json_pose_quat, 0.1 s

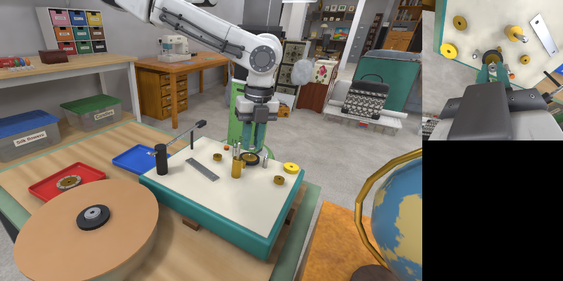R 520 370 928, 0 0 -100, 73 -68 0, 20. Base. Camera 981 618 1208, -67 -57 -47, -66 75 4
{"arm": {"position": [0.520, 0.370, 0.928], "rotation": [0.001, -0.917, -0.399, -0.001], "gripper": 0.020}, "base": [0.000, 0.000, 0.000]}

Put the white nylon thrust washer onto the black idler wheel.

{"arm": {"position": [0.519, 0.368, 0.914], "rotation": [0.001, -0.917, -0.400, -0.001], "gripper": 0.000}}
